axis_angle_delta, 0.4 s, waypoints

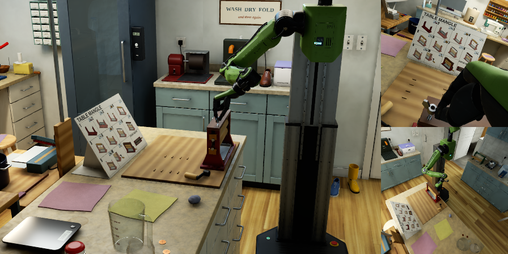R 334 -438 247, 24 -14 -96, -23 -97 8, 0, tips 18 41 124, 18 54 126, 6 45 63, -10 43 55. Base. Camera 2241 -249 889, -93 -15 -34, -16 99 -1

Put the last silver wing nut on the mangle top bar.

position: -0.2 0.0 -0.4; rotation: -0.09 0.17 0.98 4.9; gripper: 0.0; thumb: 0.4 1.5 -0.6; index: 0.1 -1.7 -0.7; middle: 0.0 0.0 0.0; ring: 0.0 -0.1 0.1
base: 0.0 0.0 0.0
